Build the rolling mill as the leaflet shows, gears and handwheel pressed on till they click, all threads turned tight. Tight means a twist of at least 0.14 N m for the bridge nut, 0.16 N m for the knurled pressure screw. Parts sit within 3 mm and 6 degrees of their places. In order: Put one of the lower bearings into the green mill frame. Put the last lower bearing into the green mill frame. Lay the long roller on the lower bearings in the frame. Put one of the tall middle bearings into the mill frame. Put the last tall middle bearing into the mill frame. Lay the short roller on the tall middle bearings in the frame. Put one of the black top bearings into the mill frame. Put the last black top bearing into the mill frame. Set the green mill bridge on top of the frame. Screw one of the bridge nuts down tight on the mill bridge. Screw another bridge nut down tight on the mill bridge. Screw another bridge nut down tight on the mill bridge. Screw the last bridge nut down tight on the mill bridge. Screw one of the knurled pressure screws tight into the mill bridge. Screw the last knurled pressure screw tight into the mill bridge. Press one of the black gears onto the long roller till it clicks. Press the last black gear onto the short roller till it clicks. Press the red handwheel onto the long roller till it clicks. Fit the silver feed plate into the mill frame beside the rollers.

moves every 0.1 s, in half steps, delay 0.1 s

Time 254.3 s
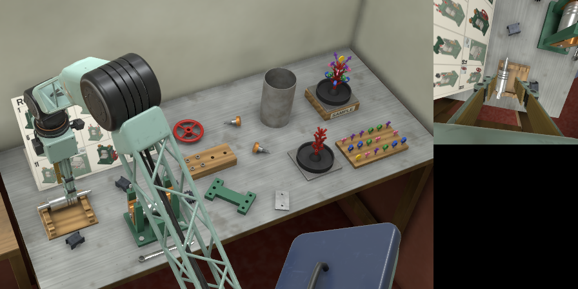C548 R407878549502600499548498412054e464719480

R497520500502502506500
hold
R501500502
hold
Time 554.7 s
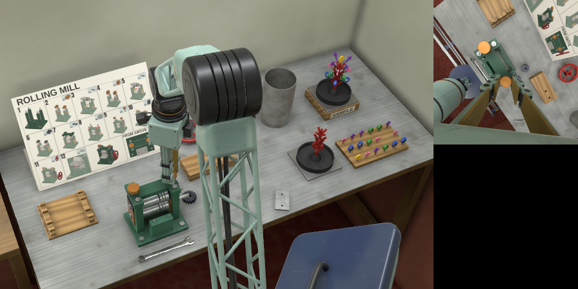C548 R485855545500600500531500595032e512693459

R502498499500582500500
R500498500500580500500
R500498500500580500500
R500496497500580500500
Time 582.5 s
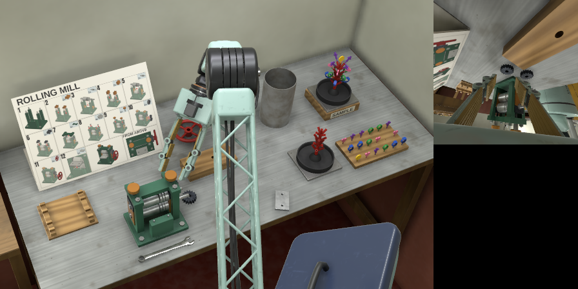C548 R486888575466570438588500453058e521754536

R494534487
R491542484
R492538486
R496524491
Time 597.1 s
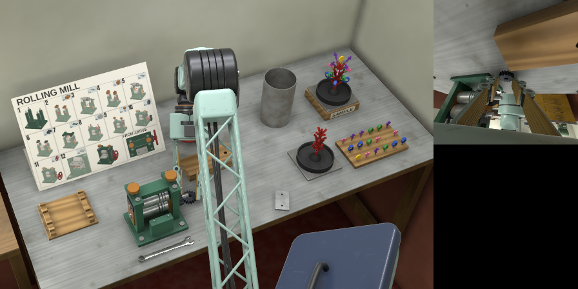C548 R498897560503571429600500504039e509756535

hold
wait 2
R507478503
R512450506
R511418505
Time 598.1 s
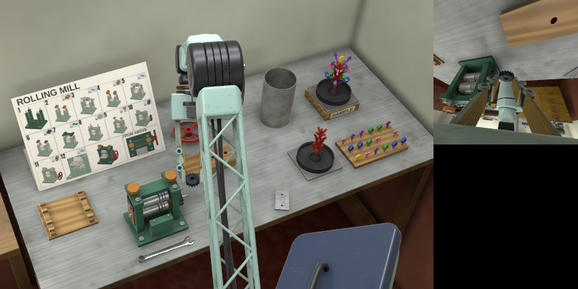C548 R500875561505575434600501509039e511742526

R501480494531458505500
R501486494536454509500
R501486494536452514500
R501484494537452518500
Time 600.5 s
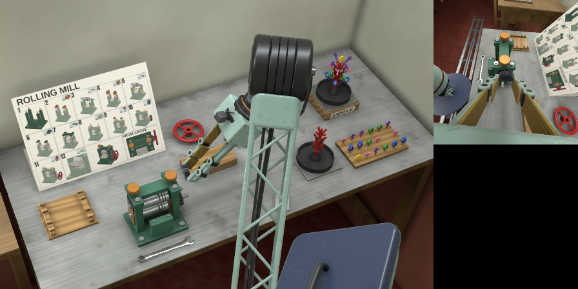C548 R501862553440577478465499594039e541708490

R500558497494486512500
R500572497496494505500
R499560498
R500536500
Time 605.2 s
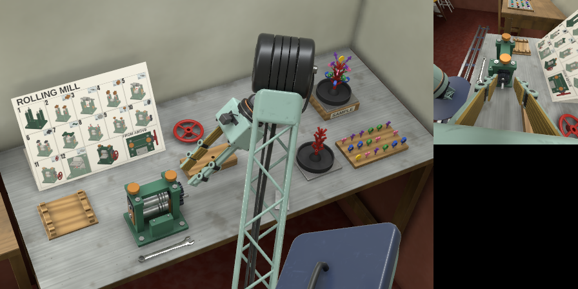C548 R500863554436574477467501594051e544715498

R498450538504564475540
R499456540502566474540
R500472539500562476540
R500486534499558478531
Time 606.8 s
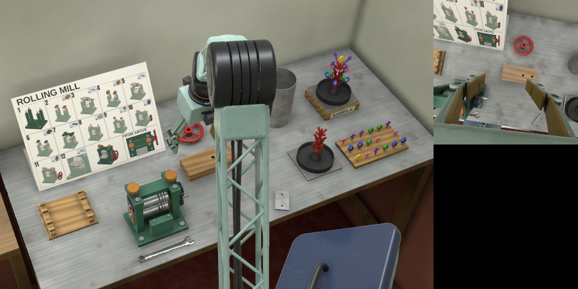C548 R501859580491598517590501543122e521700474

R499524533480554492500
R499524537478560496500
R499526537477564499500
R500528539477566502500
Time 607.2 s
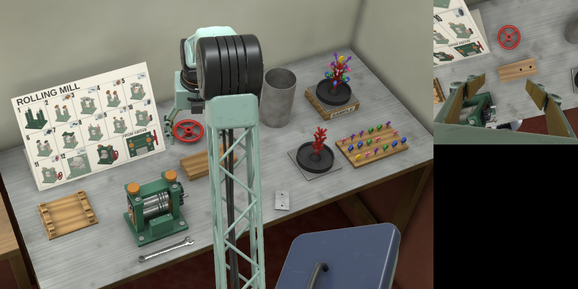C548 R501864587499600503600501500122e516708488

R498528538476566504500
R500526539477566509500
R499528540479566512500
R498528538480566517500
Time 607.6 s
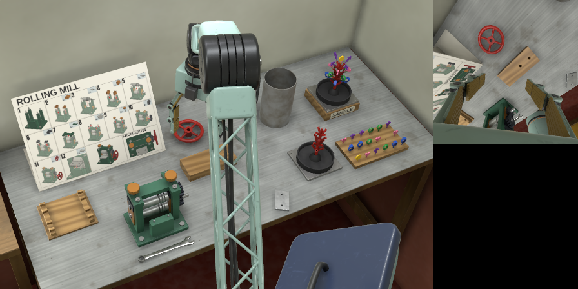C548 R500870596493599486587499451122e517721506

R496526539482566520500
R499528540485566520500
R498526538487566524500
R499526540491568526500
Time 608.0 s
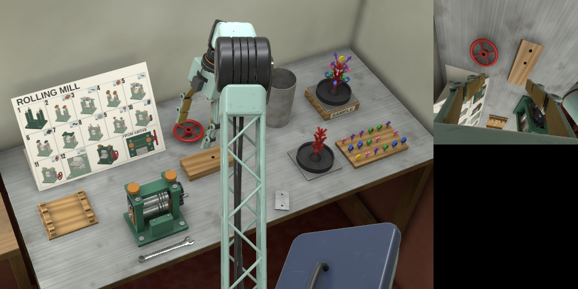C548 R500876604472594481553498415122e525733519

R500524542495568528500
R497524541498568528500
R497524541502568528500
R499522540507566527500
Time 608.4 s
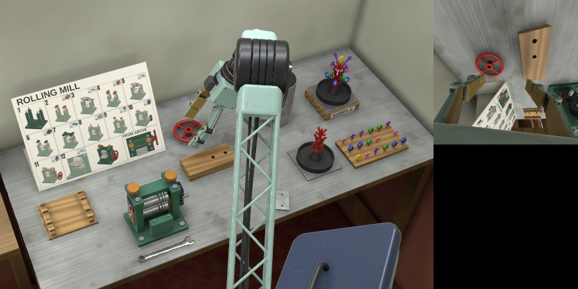C548 R499882613449586496506498400122e536737523

R500522539508564526500
R504520537508558521500
R503516532510552518500
R503514525509544513500
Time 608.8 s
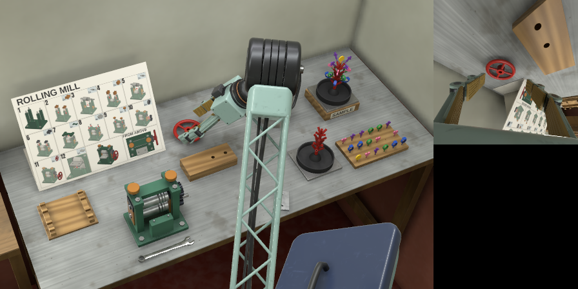C548 R499886621439576524462499408122e542736521

R504512517509532509500
R504508509505520504500
R504502502503508500500
hold
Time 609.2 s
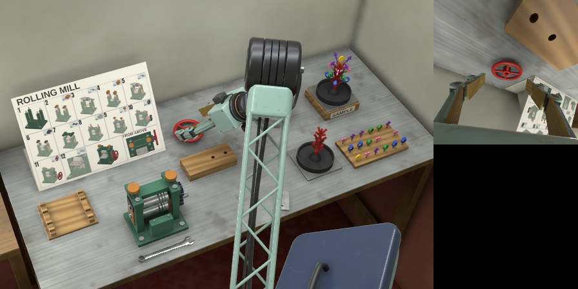C548 R499888625441571540444500417122e542735520

hold
R498504501
R492520503
R486538508
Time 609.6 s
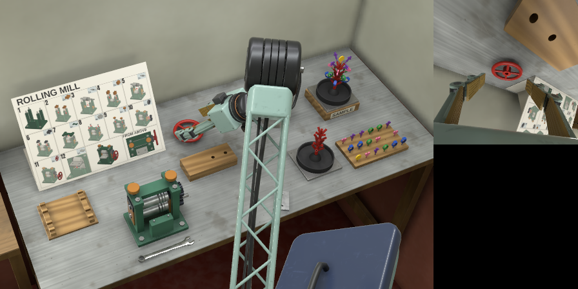C548 R499889625441571540444500417122e542734520

R484542509
R489534508
R495518503
R498508501
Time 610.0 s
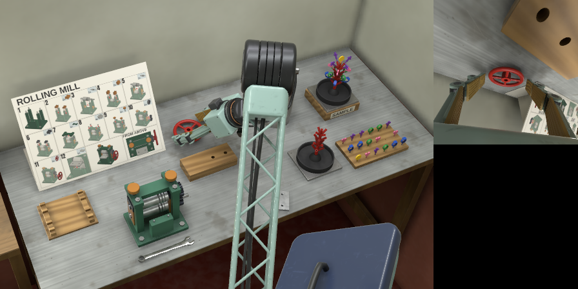C548 R496897626441571540444500417122e540740525

hold
R500498500500502500460
R500500500500500500460
R500500500500500500460
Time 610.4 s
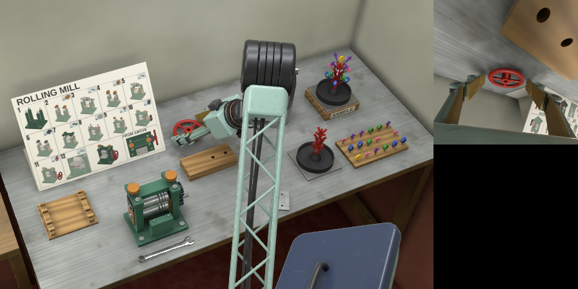C548 R496897626442571540443500418122e540740525

hold
R500500500500500500460
R500500500500500500490
R500500500500500500490
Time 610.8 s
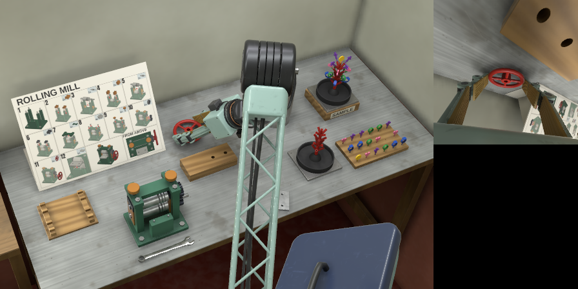C548 R496897626442571540444500417102e540741525

R500500500500500500490
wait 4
R499470498500498500500
R499440496499494498500
R501430487495482493500
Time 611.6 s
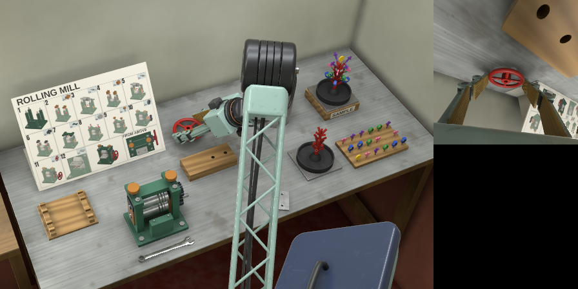C548 R496893626441570539445500417102e540739524

R503440483495468489500
R504450478494460487500
R505460472494454485500
R504474468495446482500
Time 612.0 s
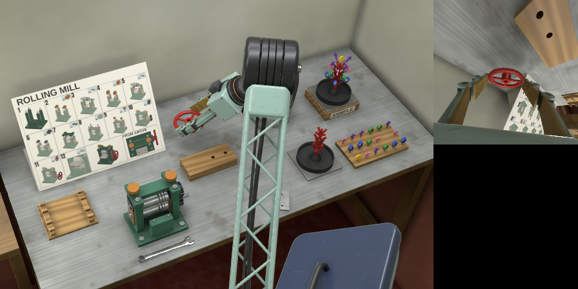C548 R497881622440577522466500406102e540733519

R505486462497440478500
R507494461498436477500
R507496461503436476500
R508498463504436475500
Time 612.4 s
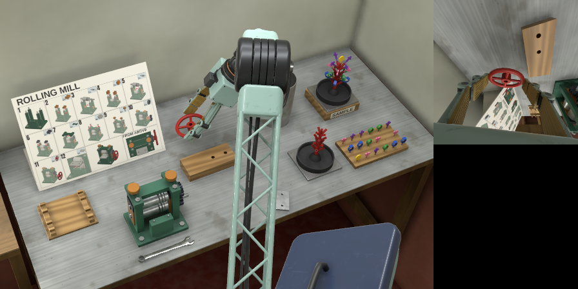C548 R498878614451587495511501401102e536736521

R507496461507436475500
R507498461508434477500
R507496461511434478500
R506496464515434480500
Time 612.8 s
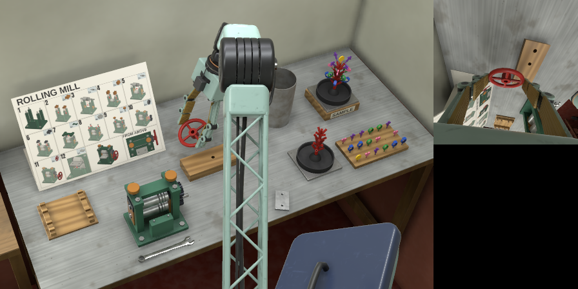C548 R499878605472594482557501418102e528735521

R505496462519434482500
R507494461520436483500
R507494461521436485500
R505494462521434488500
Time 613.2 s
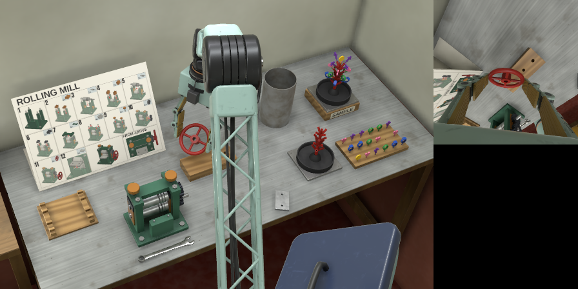C548 R501877597492599488589502454102e519727513

R505494462523434491500
R505492462524436496500
R505492462523436498500
R505494462521438502500
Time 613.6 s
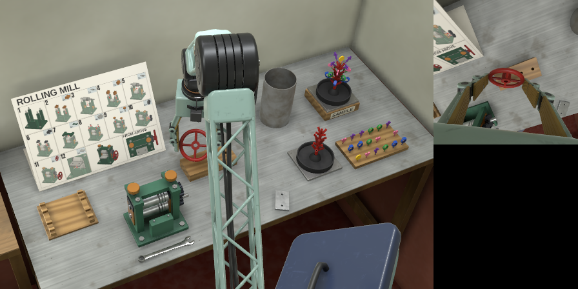C548 R502877589499600505600500503102e515716499

R506494467518446505500
R506494474513456505500
R503496476511460505500
R502496479509464506500
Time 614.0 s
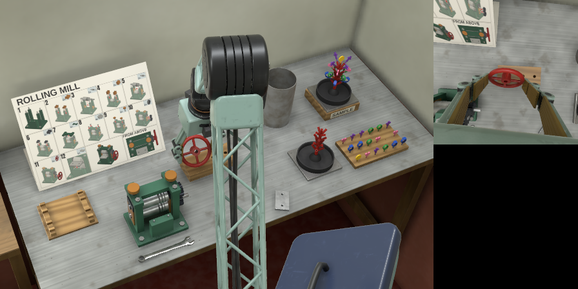C548 R503876582492598518591500541102e519707488

R503496480509466509500
R503498480507468507500
R502496482507470507500
R502494482509470509500
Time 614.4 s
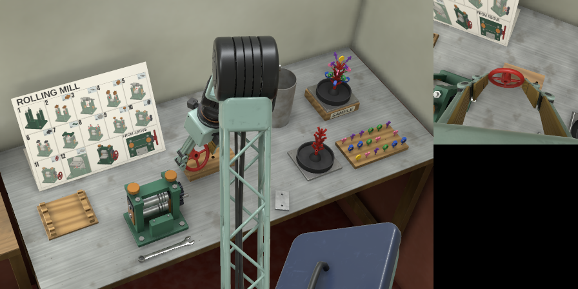C548 R503876578482596522577500563102e523705484

R503496480507468510500
R503498480507468510500
R502498482507468510500
R502498479505464511500
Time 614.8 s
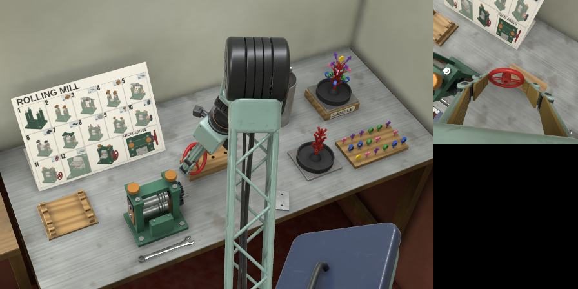C548 R504875574471593522560500580102e529703482

R503496476506458515500
R503496473507454517500
R505496469507446520500
R505498465503440522500
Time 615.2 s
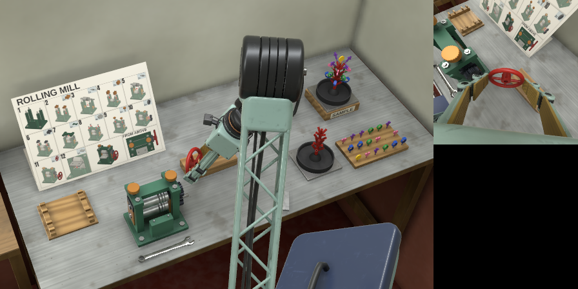C548 R504875568455588516531499595102e536705484

R507500461500436524500
R506502459498434526500
R505506462496438525500
R505512465493444522500
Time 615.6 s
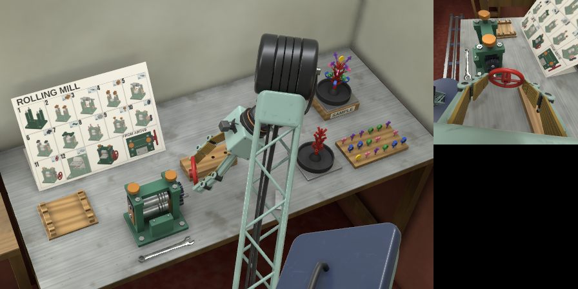C548 R505875560439579491484499599102e545713495

R505532472492458516500
R505554482494472509500
R501560492497486507500
R500548497
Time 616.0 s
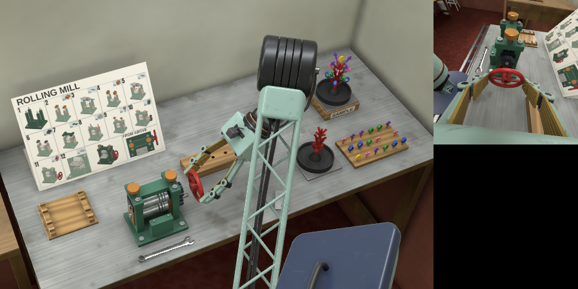C548 R505883555436571469457500590102e548726511

R502526499
hold
hold
hold
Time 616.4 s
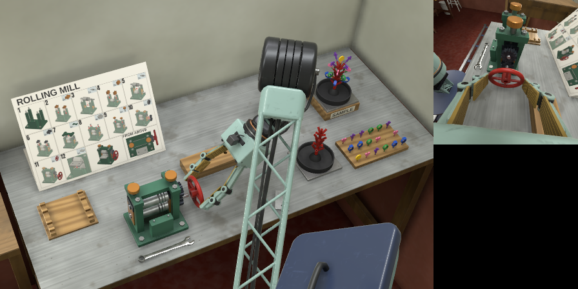C548 R506888555436570470457499590102e549731516

R496500498500498500500
R492500496502498499500
R489500495
R491498494
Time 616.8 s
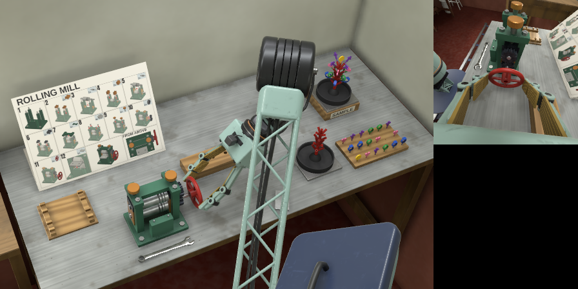C548 R504888554437571469456499590102e548730515

R491498494
R492498496
hold
hold
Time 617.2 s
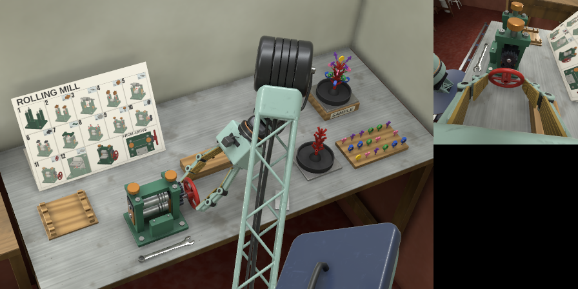C548 R502888553437571470456499590102e547729515

R500498500
hold
R497498500
R488498494
R478498489
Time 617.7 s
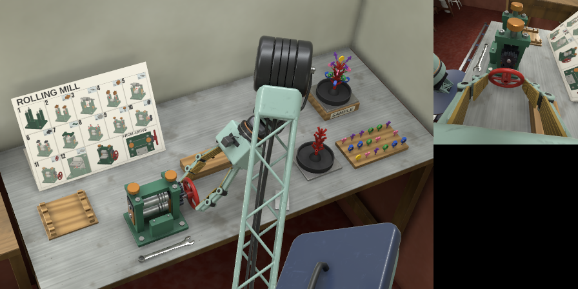C548 R502888553437571470456499590102e546729515

R478498489
R485498493
R491500494
R489500495
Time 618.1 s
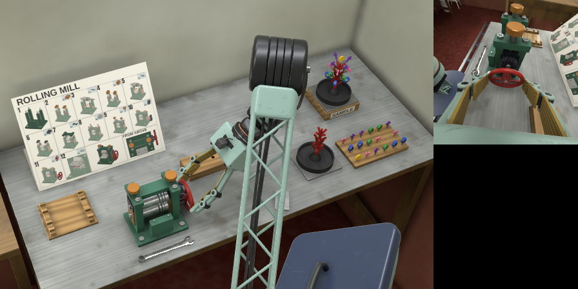C548 R498888551437572470456499590102e544728514

R489500495
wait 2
R496500498
R503500500
R507500503
R509500506
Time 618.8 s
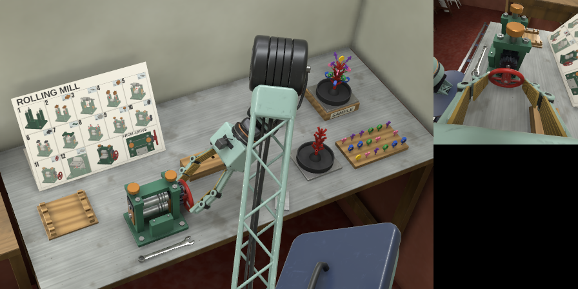C548 R498888551437572470456499590102e544728514

hold
R507500503
hold
hold
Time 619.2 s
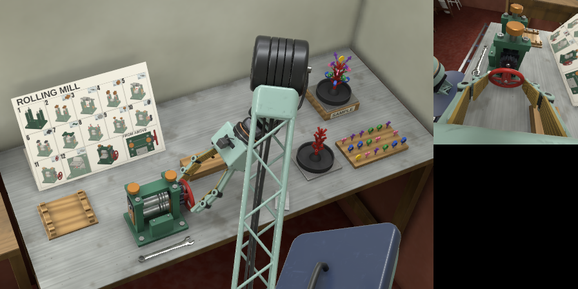C548 R499888552437571470456499590102e545729514

R500498500
R496498498
R496498498
R496500498500500500511
hold
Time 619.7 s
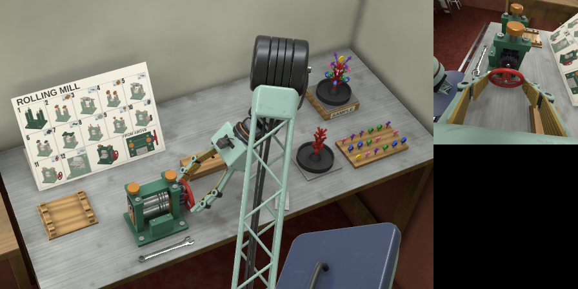C548 R499888552437571470456499590102e544728514

hold
hold
R503498500
R515482507
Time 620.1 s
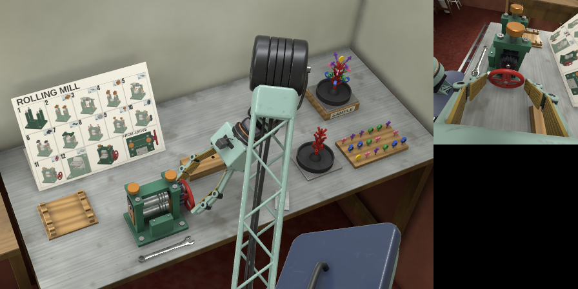C548 R498888551437571470456499590113e544728514

R526460513
R525434512
R515420507
R517424503502502496500
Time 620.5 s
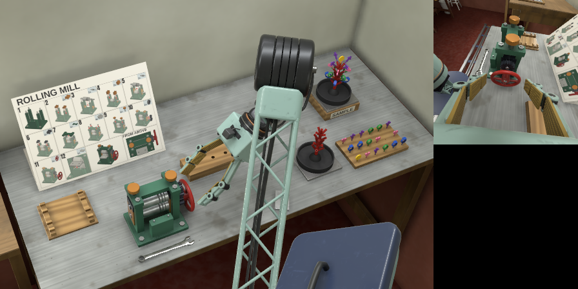C548 R503878554437572470456499590113e546724509

R531446503503506490475
R561482503506512481500
R589516508509520474500
R609534509511524468500
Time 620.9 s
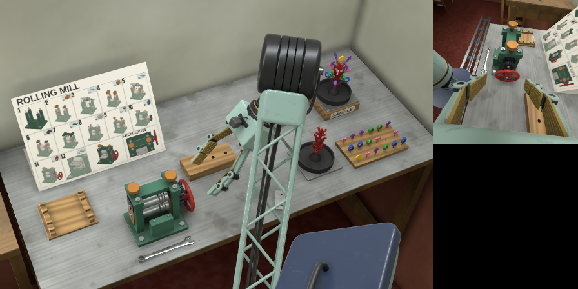C548 R513869554443579477463500593109e547715498

R616540509512526462500
R616540509510526459500
R621542508508526455500
R619540509507526454500
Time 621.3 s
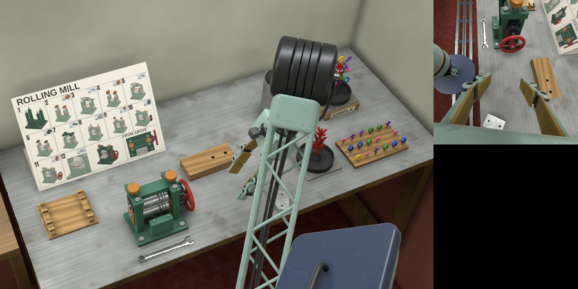C548 R538878556460592493482500598088e553710489

R616538509505526455500
R610538511503524456500
R596534508501522460500
R572524505499516467500
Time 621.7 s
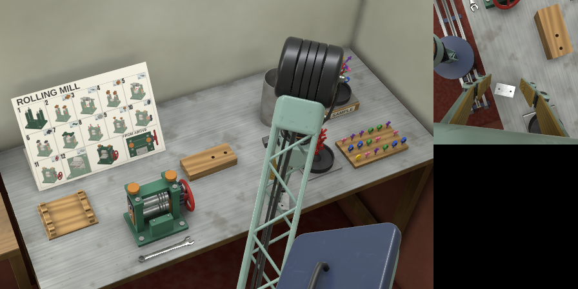C548 R563886557486599500501500600088e555709487

R547516504498510477500
R522508504500504486500
hold
hold
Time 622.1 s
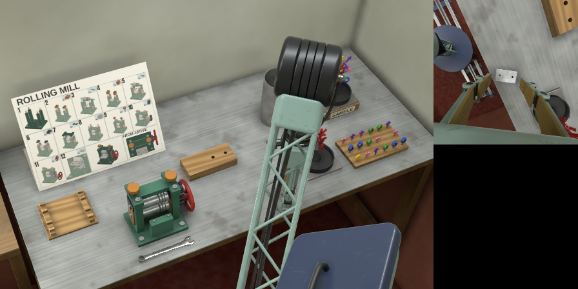C548 R572889558498600500508500600088e555710489

hold
R502522499500502497500
R503544500
R502550503
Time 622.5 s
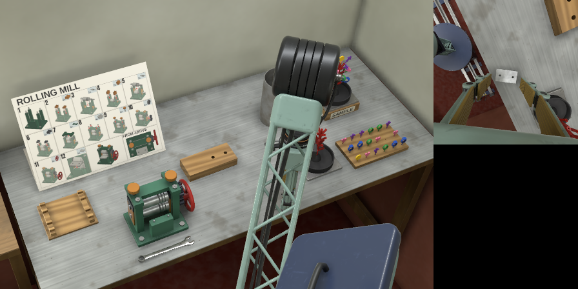C548 R572892558500600500508500600088e554711490

R500536500
R500518500
R500506500
hold
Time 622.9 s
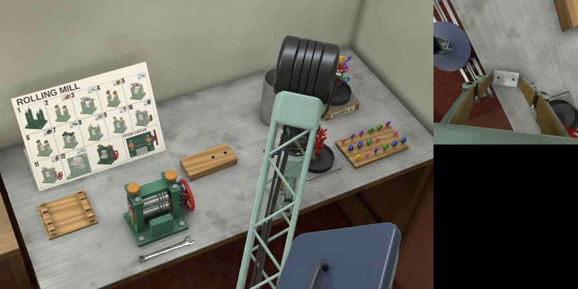C548 R572898558500600500509500600088e555715496

R500500500500500500460
R500500500500500500460
R500500500500500500460
R500500500500500500460
R500500500500500500460
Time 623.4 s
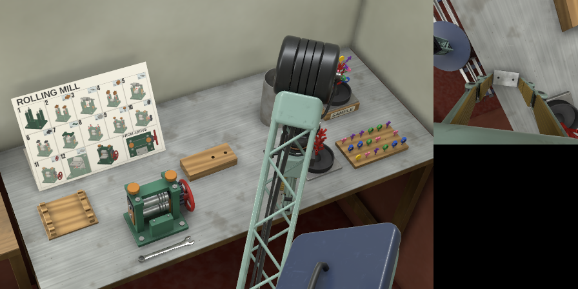C548 R572898558500600500509500600074e555715496

R500500500500500500490
R500500500500500500490
R500500500500500500490
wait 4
R496472498500502500500
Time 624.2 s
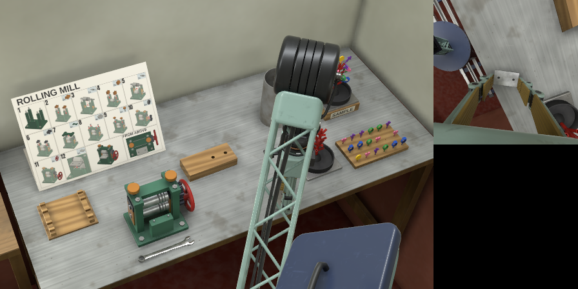C548 R572898558500600500508500600071e555715496

R489442495500504500500
R461428483500512500500
R434434476500520500500
R411440467499526498500
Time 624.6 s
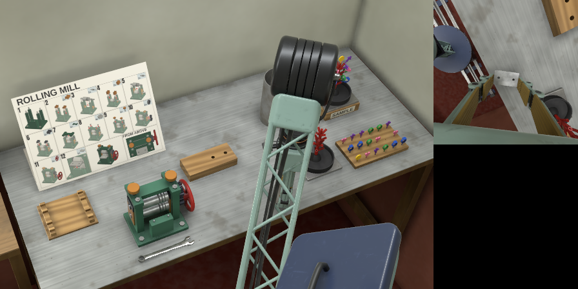C548 R568889557500600501513499599071e552709488

R403446463498530501500
R398450462498532504500
R396448460498532504500
R398448462496532505500
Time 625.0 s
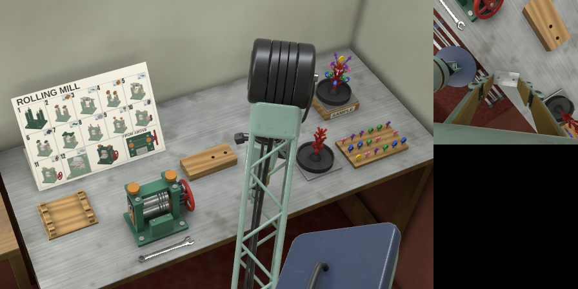C548 R548876549502600501535498594071e538700475

R399448461496532505500
R399450461497532507500
R399450461499532506500
R398448462498532504500
